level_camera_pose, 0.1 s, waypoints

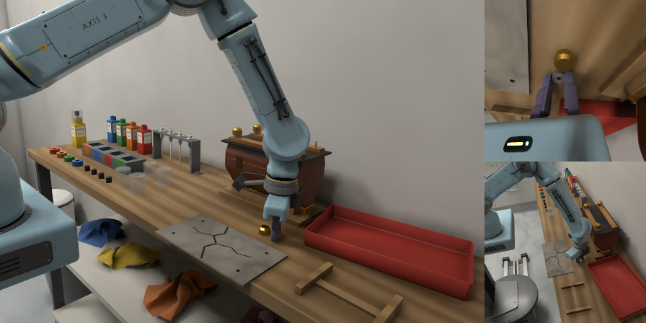R 90 335 645, -1 100 1, 22 -1 98, 18. Base. Camera 350, 1 28 96, 100 -5 0
R523584411499600501522499598018 B500500500

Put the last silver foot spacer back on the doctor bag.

R522569411500600501508499600000
